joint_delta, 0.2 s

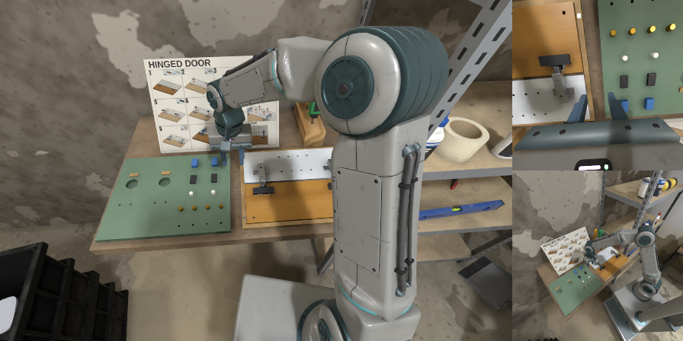R joints -18 25 25 102 -12 56 35, 449 302 69, 0 0 -100, -23 97 0, 38. Torso joints 444. Base. Camera -1 162 587, 63 10 -77, 16 -99 0

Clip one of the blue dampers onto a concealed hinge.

R451570490396479534531500
